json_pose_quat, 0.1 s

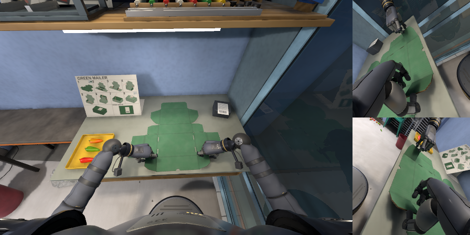R 382 -168 51, 2 9 -100, 12 99 9, 18, tips 17 23 106, 17 69 107, 6 44 74, -10 40 66, -21 39 60. L 366 153 50, 2 -8 -100, -22 97 -8, 19, tips 16 -22 106, 17 -70 108, 6 -44 74, -10 -40 66, -22 -39 60. Base. Head 0 50. Camera 126 0 704, 64 0 -77, 0 -100 0
{"right": {"position": [0.382, -0.168, 0.051], "rotation": [0.006, 0.061, 0.997, 0.044], "gripper": 0.018, "thumb": [0.017, 0.023, 0.106], "index": [0.017, 0.069, 0.107], "middle": [0.006, 0.044, 0.074], "ring": [-0.010, 0.040, 0.066], "little": [-0.021, 0.039, 0.060]}, "left": {"position": [0.366, 0.153, 0.050], "rotation": [0.007, -0.113, 0.993, -0.041], "gripper": 0.019, "thumb": [0.016, -0.022, 0.106], "index": [0.017, -0.070, 0.108], "middle": [0.006, -0.044, 0.074], "ring": [-0.010, -0.040, 0.066], "little": [-0.022, -0.039, 0.060]}, "base": [0.000, 0.000, 0.000], "head": [-0.001, 0.874]}

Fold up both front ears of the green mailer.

{"right": {"position": [0.380, -0.143, 0.064], "rotation": [0.004, 0.061, 0.997, 0.046], "gripper": 0.014, "thumb": [0.017, 0.027, 0.104], "middle": [0.006, 0.044, 0.075], "ring": [-0.010, 0.040, 0.065]}, "left": {"position": [0.367, 0.129, 0.064], "rotation": [0.005, -0.114, 0.993, -0.043], "gripper": 0.013, "thumb": [0.017, -0.028, 0.104], "index": [0.017, -0.069, 0.108], "ring": [-0.010, -0.040, 0.065], "little": [-0.021, -0.039, 0.060]}, "base": [0.000, 0.000, 0.001]}
